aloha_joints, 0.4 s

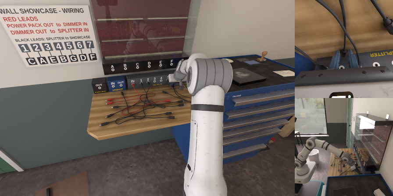R joints 13 33 81 15 32 -24, 778 -128 16, 58 1 -81, -2 100 0, 21. Torso joints 283. Base. Camera 10 140 480, 80 -9 -59, -11 -99 0
[0.219, 0.579, 1.420, 0.268, 0.554, -0.427, 0.19, 0.283, 0.000, 0.000, 0.000]

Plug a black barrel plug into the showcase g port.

[0.218, 0.582, 1.418, 0.266, 0.560, -0.422, 0.00, 0.283, 0.000, 0.000, 0.000]
